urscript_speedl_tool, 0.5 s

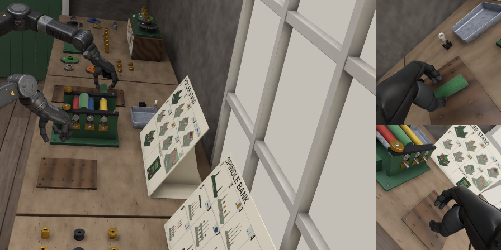R -310 805 1389, 0 100 0, 89 -1 45, 36, tips 15 21 124, 24 72 125, 6 73 125, -10 40 66, -21 39 59. L -236 862 1991, 0 100 0, -98 0 -17, 39, tips 15 -20 125, 23 -74 125, 6 -74 125, -10 -40 66, -21 -39 60. Base. Camera 918, 7 45 89, 99 -15 0

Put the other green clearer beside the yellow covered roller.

speedl(in_tool([0.000, 0.000, 0.000, 0.00, 0.00, 0.00]), a=5) # right
rq_move(160) # right
set_thumb([0.000, 0.000, 0.000]) # right
set_index([0.000, 0.000, 0.000]) # right
set_middle([0.000, 0.000, 0.000]) # right
set_ring([0.000, 0.000, 0.000]) # right
set_little([0.000, 0.000, 0.000]) # right
speedl(in_tool([-0.002, 0.002, 0.040, 0.00, 0.00, 0.00]), a=5) # left
rq_move(146) # left
set_thumb([0.000, 0.000, 0.000]) # left
set_index([0.000, 0.000, 0.000]) # left
set_middle([0.000, 0.000, 0.000]) # left
set_ring([0.000, 0.000, 0.000]) # left
set_little([0.000, 0.000, 0.000]) # left
set_base([0.000, 0.000, 0.000])
